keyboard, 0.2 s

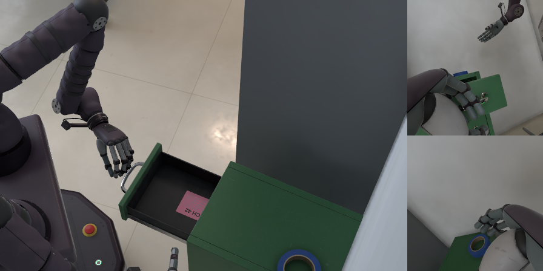R -21 1425 581, 42 38 82, 89 3 -46, 114, tips 15 -24 137, 21 109 141, 4 109 141, -13 110 136, -28 111 118. L -283 1741 1003, 18 66 -73, -65 64 42, 15, tips 15 -27 139, 21 -57 141, 4 -57 140, -12 -55 135, -27 -60 121. Camera 2281, -1 84 55, 100 1 0

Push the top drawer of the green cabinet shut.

L> d35 s17 l1 ring 0 -1 0
